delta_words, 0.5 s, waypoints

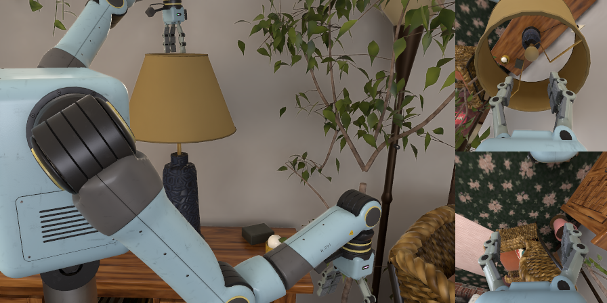R 257 543 708, -1 100 -1, -47 0 88, 104. L -182 28 1433, 5 100 5, -64 -1 77, 66. Camera 812, 0 27 96, 100 -1 0

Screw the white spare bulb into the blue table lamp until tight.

R left 1 up 1 tipaway 1 tipright 1 L left 14 up 58 near 35 tipaway 5 tipright 9
